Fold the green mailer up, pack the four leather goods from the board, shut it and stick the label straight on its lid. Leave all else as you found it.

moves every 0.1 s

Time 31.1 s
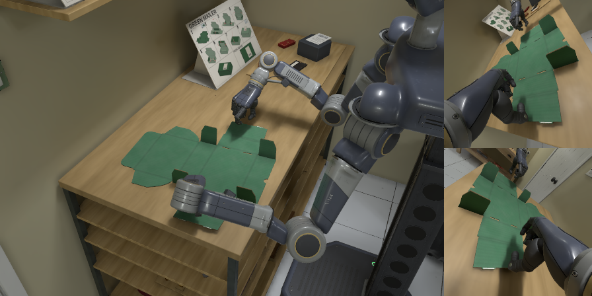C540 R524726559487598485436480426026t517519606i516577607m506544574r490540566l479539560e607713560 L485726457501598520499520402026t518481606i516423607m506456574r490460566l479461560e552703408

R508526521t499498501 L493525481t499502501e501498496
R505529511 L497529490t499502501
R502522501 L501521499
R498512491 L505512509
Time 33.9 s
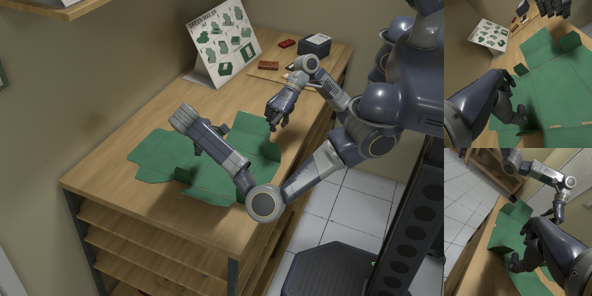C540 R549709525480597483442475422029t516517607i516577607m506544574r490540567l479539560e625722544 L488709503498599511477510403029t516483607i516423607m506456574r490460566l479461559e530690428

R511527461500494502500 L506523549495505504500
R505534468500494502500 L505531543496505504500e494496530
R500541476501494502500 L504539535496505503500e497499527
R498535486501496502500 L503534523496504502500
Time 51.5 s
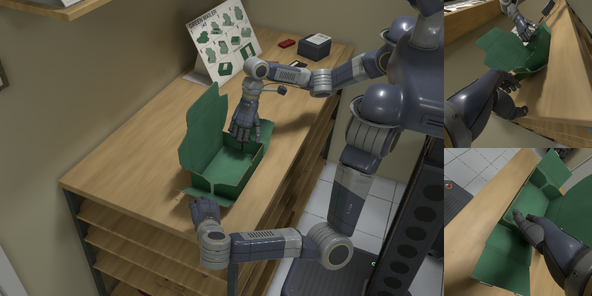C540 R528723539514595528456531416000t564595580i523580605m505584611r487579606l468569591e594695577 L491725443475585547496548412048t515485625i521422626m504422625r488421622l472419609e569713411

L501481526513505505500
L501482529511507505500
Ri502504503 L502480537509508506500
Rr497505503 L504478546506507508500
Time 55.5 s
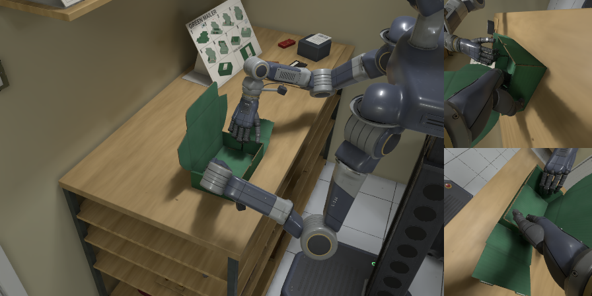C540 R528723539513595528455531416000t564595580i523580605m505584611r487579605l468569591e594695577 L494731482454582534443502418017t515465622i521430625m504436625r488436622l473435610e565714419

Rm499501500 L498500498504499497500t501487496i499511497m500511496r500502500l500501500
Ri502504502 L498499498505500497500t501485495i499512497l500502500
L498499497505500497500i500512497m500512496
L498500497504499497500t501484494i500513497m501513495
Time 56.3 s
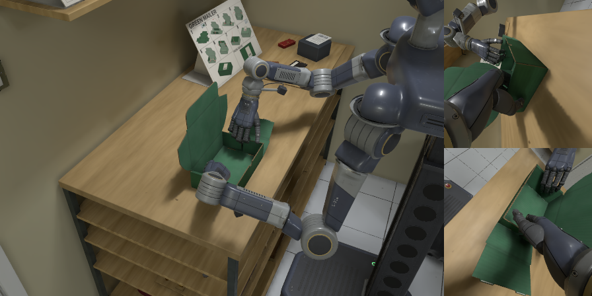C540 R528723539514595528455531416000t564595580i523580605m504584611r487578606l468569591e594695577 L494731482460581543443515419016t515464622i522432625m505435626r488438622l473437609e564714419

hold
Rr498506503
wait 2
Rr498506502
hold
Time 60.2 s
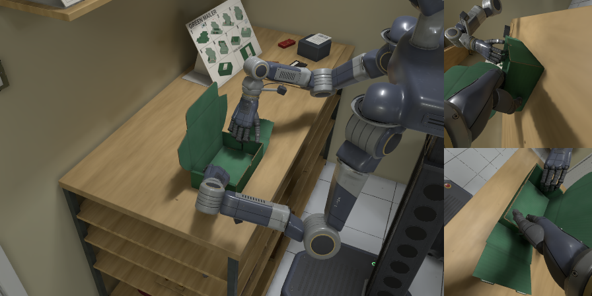C540 R528723540514595528455531417000t564595580i523580605m504584611r487578606l468569591e594695577 L494732481461578548444521420004t511460622i521441623m504441625r488440621l471438610e566715420

Ri502504502
Rr499504501
hold
hold
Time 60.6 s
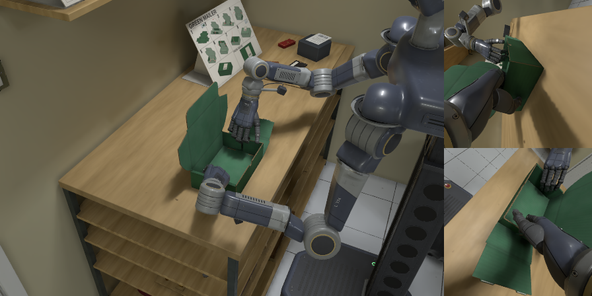C540 R528723539514595528454531417000t564595580i523580605m504584611r487579606l468569591e594695577 L494733481461579548444521420003t511459622i520440623m503441625r488440622l470437609e566715420

hold
hold
R502496500 L499511502
R502483499i502505502r498502502 L499509501
R500465497r500499500
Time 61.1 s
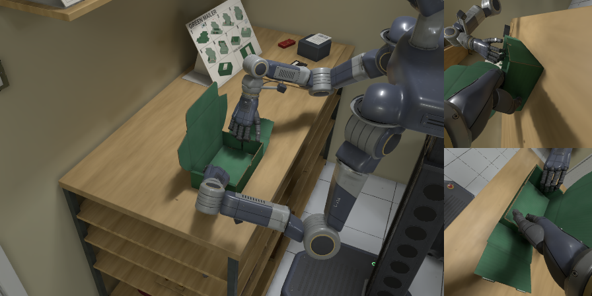C540 R529720539516594529456533417000t564595580i525584607m504584611r486582607l468569591e592694577 L493733481461579548444521420003t511459622i521440624m503441625r488440622l471438609e566715420

R499456495i500499499r501497499
R499470496i499497498
R500490499i498497498r501498499
Ri499498499
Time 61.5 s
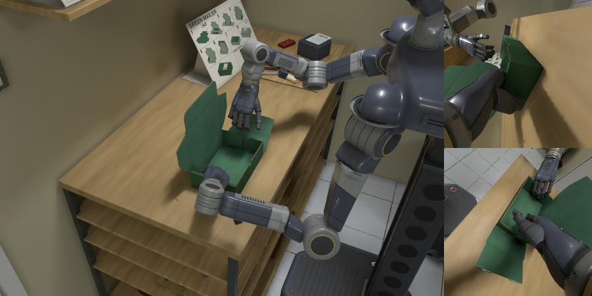C540 R529708538516594530456534417000t564595580i524582605m504584611r487579606l468569591e587688577 L493733480461579548444522420003t511459621i521440624m503441625r488440622l471438609e566715420

R500500500
hold
Rt507491506i499502506m500501501
Rt512463524i499510516m500503504r500504505l501502503
Rt495433540i498520518m500513511r500513512l502510511
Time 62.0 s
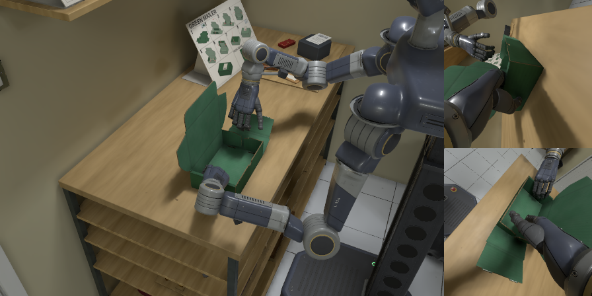C540 R529708538516594530456534417000t572583589i523586614m504586613r487580607l468569592e587688577 L493733480461579548444522420003t511459622i521440624m503441625r488440622l471438609e566715420

Rt457414536i498518511m500515511r500521514l503526512
Rt443431520i499511503m500515508r501518509l502531506
Rt461459503r501514503l502523499
Rt485482497i500501500m500505501l501507498
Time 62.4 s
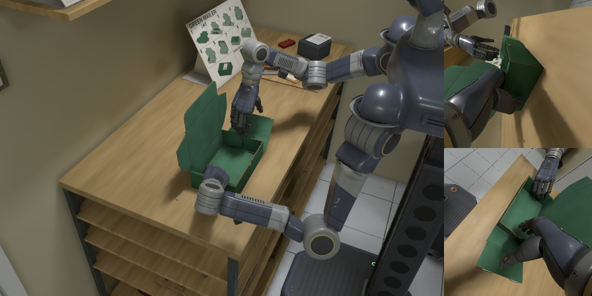C540 R529708538516594530456534417095t523494625i521605625m504605625r488604621l471603603e587688577 L493733480461579548444522420003t511459622i521440624m503441625r488440622l471438609e566715420

Rt492493498r500503500l501501499
R501499502500500501500t494505501i500496501m500495500r500495500l501498502 L500509502499500499500
R506492512497503505500t496513501i500488501m500488500r500488500l501492504 L500510502496500500500
R512485523494507509500i500486501m500488500r500488500e525510517 L500510502492500502500
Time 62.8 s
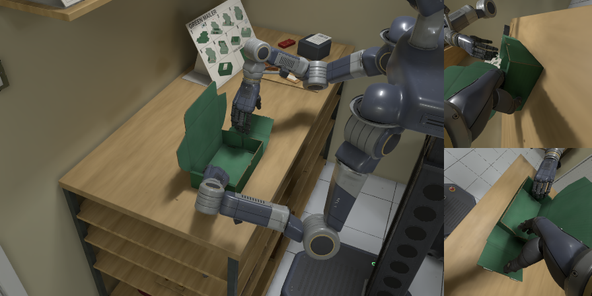C540 R530706540514595528454532417089t516495625i521598626m504600625r488600622l472601604e589689579 L493733480461579547444520420003t511459621i521440624m503441626r488440622l471438609e566715420

R518486529492508511500t499510500i500490500m500488500r500488500e534516518 L500511503491500503500
R521492530492508511500t499510499i500490499m500488500r500488500l500493503e539521512 L500511502491500502500
R523500528493508511500t500511500i500490500m500488500r500488500l500487503 L499510501494500501500
R523506527493508511500t500502500i500500499m500497500r500495500l500490502
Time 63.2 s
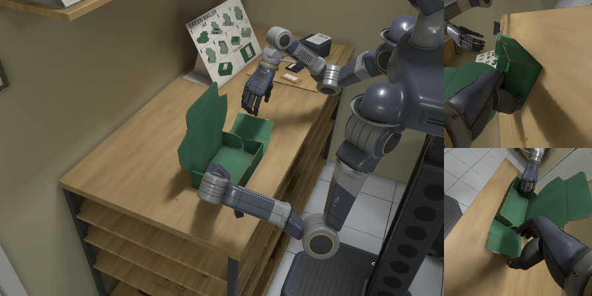C540 R538703552499599516440513421060t515509624i521583625m504584625r488584621l472589609e606698584 L493733481457581539443509418003t511458621i521439624m503441626r488441621l471440609e565715419

R523512525493508511500t501509500i500497500m500498500r500495500l500492500
R522518523493508510500t500502500i500496500m500497500l500497500
R520523519493507510500t500503500m500495500l500498500
R518526516493507511500t500506500i500496500m500497500
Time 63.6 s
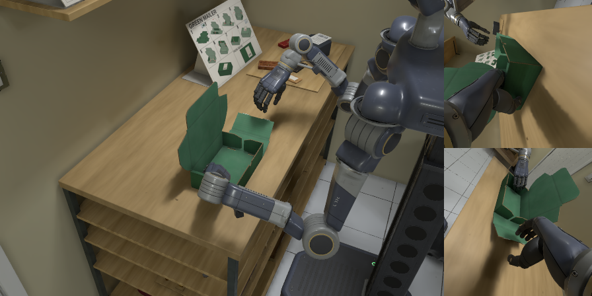C540 R547710562484598506430493429051t515514625i521580625m504580625r488580621l472582609e627712574 L493733481456581539443508418003t511458621i521439624m503441626r488441621l471440609e565715419

R515530513494508511500t501518497i500491499m500496499
R512533510494508511500t500502500i500498500m500499500
R509535507493508511500t499494500i500502500
R505532502493507511500
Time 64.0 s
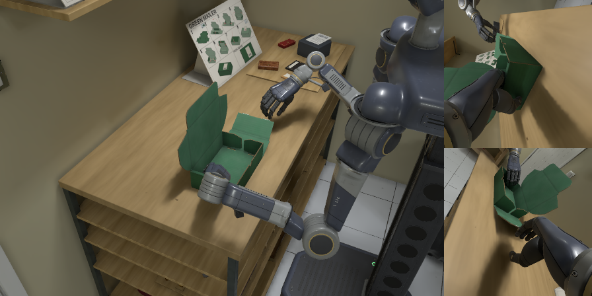C540 R552722567469595500425476438039t515522624i521575625m504578625r488579622l472581609e638722547 L493733481456581539443508418003t511458621i521439624m503441626r488441621l471440609e565715419

R495517491493502512500t500496500
R485501482494497513500
R481490482495496513500
R482484484496496513500
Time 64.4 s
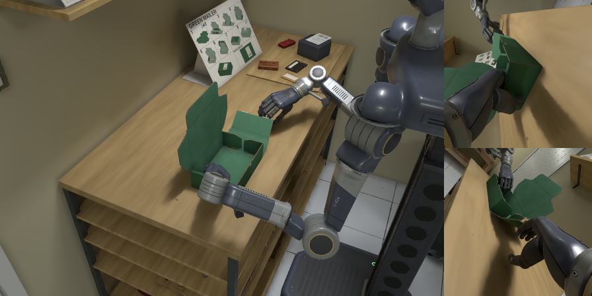C540 R547725561449585491433453443047t515516624i521578625m504578625r488579622l472581609e639723536 L493733481456581539443508418003t511458621i521439624m503441626r488441621l471440609e565715419

R481482483497494512500
R478482480497493512500
R472480475499493511500
R467479468502493509500
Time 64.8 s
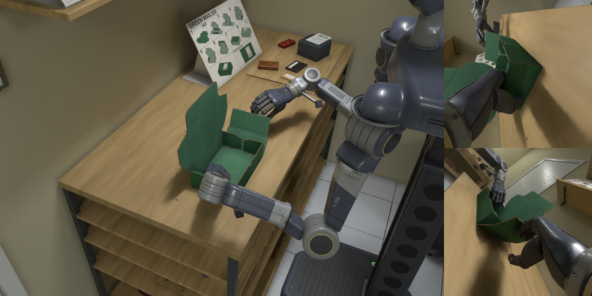C540 R537717552436575482448441439047t515516624i521578625m504578625r488579622l472581609e639723541 L493733481456581539443508418003t511458621i521439624m503441626r488441621l472440609e565715419

R465484463507493507500
R465491463510493505500e486495536
R469498468513494502500
R476505475514496500500i500502500
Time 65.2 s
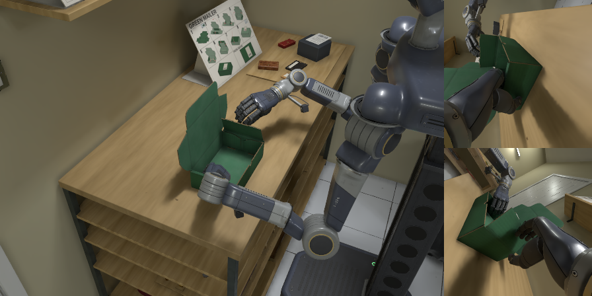C540 R523712538433573486458447426046t515516624i521577625m504578625r488579622l472581609e633720556 L493733481456581539443508418003t511458621i521439624m503441626r488441621l472440609e565715419

R482509480515497498500i500502501
R486512484516498497500i500504501
R490518487517499495500i501504501
R493524490517499493500
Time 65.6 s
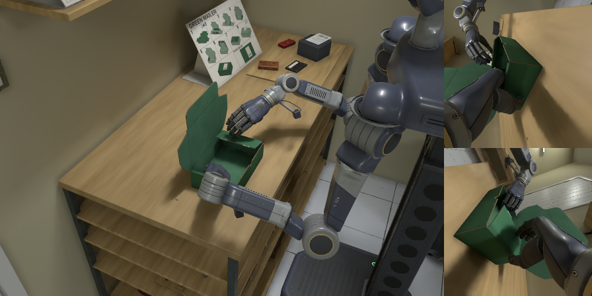C540 R517716532436577499459465416047t515516624i520577626m504578625r488579622l472581609e625717563 L493733481456581539443508418003t511458621i521439624m503441626r488441621l472440609e565715419

R496525494517500493500i501503500
R499521498516500493500
R500511500510500496500i501500500
hold
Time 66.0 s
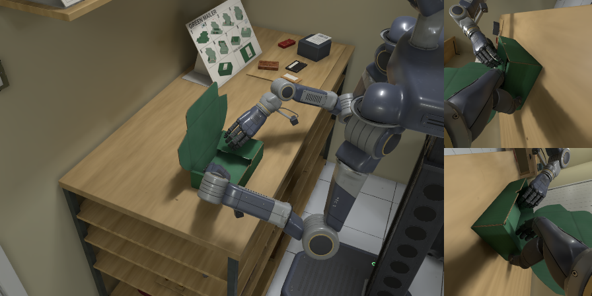C540 R516726530445581518457491410049t515516624i521581626m504578625r488579622l472581609e620715565 L493733481456581539443508418003t511458621i521439624m503441626r488441621l472440609e565715419

Ri500498500
R499501500i500498500
Ri500498500
Ri500498500
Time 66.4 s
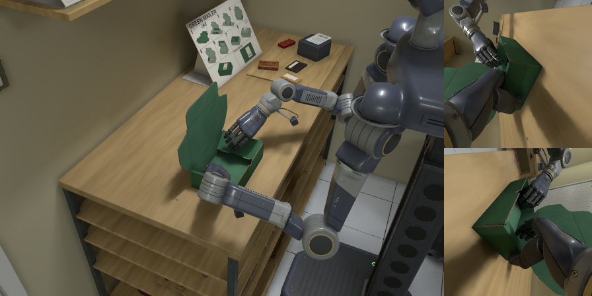C540 R516726530445581518457491410048t515516624i521579626m504578625r488579622l472581609e620715565 L493733481456581539443508418003t511458621i521439624m503441626r488441621l472440609e565715419

R499501500500500499500t500504500i500499500m500496500r500496500l500495500
R499504500502500499500m500495500r500495500l500494500
R499507499504500498500t500500501m500495500r500495500l500494500
R499509499504500498500t500498500m500495500r500495500l500494500
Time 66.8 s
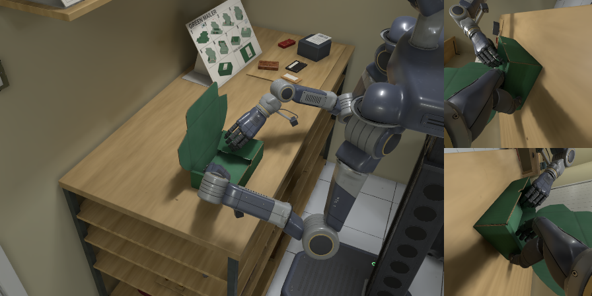C540 R516727530446582520457494410044t515517624i521579626m504573625r488575622l472575609e619715566 L493733481456581539443508418003t511458621i521439624m503441626r488441621l472440609e565715419

R500510500504500498500m500495500r500495500l500495500
R501508502504498498500m500498500r500495500l500495500
R501506503505496498500t501509499i500496499r500499500l500501500
R502504504504496498500m500499499l500502500
